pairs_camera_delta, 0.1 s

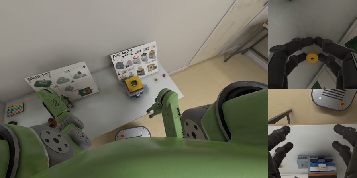R 154 154 680, 0 44 90, -91 37 -19, 79, tips 18 -48 147, 18 47 146, -18 48 147, -18 -48 147. L -545 145 844, 0 45 89, -71 -63 31, 0, tips 19 10 143, 18 -5 142, -18 -17 146, -18 18 146. Base. Camera 856, 0 -45 -89

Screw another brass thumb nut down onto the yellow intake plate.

R: rotation rx=+0.0 ry=-0.1 rz=+0.0 grip=+1 thumb thumb_x=+0 thumb_y=+0 thumb_z=+0 index index_x=+0 index_y=+0 index_z=+0 middle middle_x=+0 middle_y=+0 middle_z=+0 ring ring_x=+0 ring_y=+0 ring_z=+0 | L: position x=+28 y=-15 z=-4 rotation rx=+0.0 ry=+0.7 rz=+1.3 thumb thumb_x=+0 thumb_y=+0 thumb_z=+0 index index_x=+0 index_y=+1 index_z=-1 middle middle_x=+0 middle_y=+13 middle_z=-4 ring ring_x=+0 ring_y=-13 ring_z=-4 | base forward=+0 left=+0 turn_left=+0.0
